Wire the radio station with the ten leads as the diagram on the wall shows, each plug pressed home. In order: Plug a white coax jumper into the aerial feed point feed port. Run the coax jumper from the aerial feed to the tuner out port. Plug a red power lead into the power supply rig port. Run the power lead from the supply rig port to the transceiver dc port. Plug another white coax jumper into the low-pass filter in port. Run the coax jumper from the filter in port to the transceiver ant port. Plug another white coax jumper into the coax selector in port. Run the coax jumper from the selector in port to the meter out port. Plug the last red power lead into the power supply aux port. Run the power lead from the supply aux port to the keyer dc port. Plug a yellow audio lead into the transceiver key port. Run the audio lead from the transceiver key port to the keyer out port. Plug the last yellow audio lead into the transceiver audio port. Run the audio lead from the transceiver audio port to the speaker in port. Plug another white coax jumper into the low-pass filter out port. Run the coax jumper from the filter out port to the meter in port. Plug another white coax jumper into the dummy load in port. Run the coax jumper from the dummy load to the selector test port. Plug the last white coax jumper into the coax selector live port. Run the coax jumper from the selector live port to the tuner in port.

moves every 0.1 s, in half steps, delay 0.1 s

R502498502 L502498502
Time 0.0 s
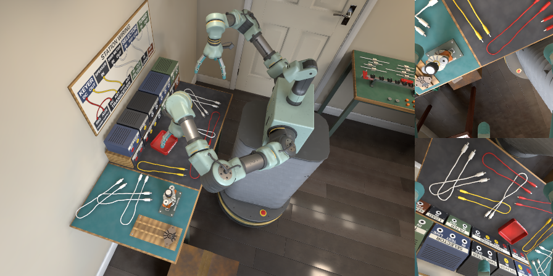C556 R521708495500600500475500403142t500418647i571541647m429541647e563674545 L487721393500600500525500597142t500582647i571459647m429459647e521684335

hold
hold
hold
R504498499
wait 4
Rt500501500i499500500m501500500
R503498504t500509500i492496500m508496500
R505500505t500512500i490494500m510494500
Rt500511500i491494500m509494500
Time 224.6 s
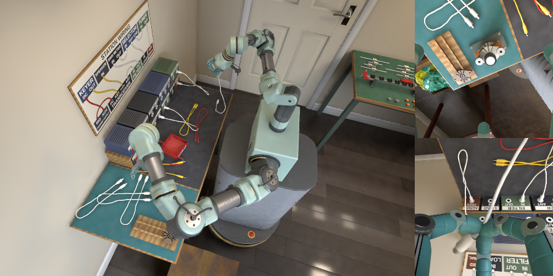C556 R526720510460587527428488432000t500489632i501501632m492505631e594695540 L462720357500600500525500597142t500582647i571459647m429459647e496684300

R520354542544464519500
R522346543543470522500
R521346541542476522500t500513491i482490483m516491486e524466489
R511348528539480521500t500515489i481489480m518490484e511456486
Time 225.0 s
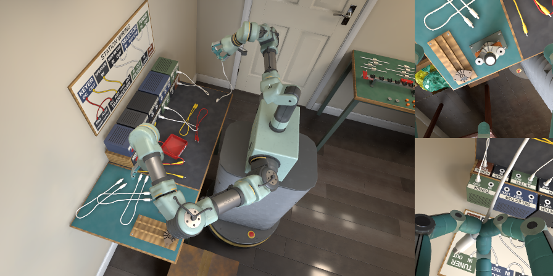C556 R528694517444573538444500417000t500489632i501501632m491505631e598690539 L462720357500600500525500597142t500582647i571459647m429459647e496684299

R502354513534486520500t500516488i479488478m520489482
R486360489528492518500
R472370469521494517500
R456386450515498513500e458410458
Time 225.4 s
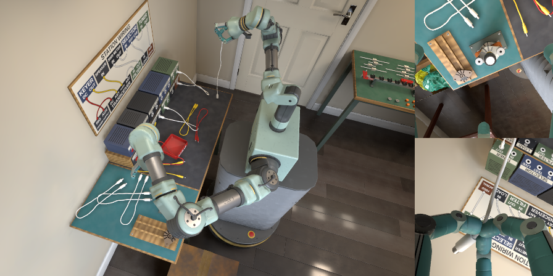C556 R525667517433558546450510414000t500489632i501501632m492505631e596679535 L462720357500600500525500597142t500582647i571459647m429459647e496684300

R449404438510498511500
R442428428506500508500
R437448423
R434470421502500504500
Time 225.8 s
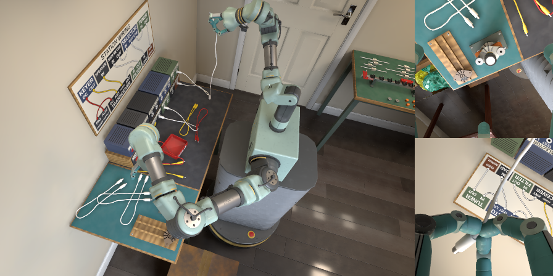C556 R515655505431554548450511414000t500489632i501501632m492505631e588665526 L462720357500600500525500597142t500582647i571459647m429459647e496684300

R431486420
R430496418
R431498420501500502500t500512491i482490483m516491486e423464450
R441498426t500511493i484491486m514492489
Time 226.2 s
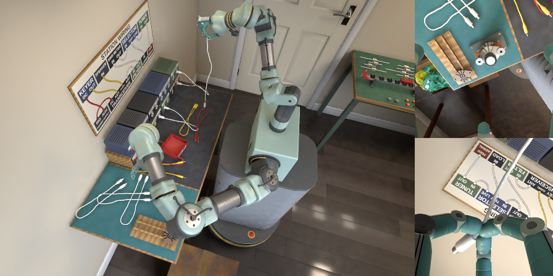C556 R504655493431554548449511415000t500489632i501501632m492505631e577656517 L462720357500600500525500597142t500582647i571459647m429459647e496684299

R450498437
R465498454t500511492
R477498471i484491485
hold
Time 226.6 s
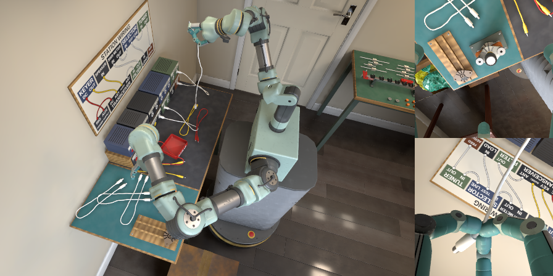C556 R496655483430553548449511415000t500489632i501501632m492505631e569652511 L462720357500600500525500597142t500582647i571459647m429459647e496684299

R498498496
hold
hold
hold
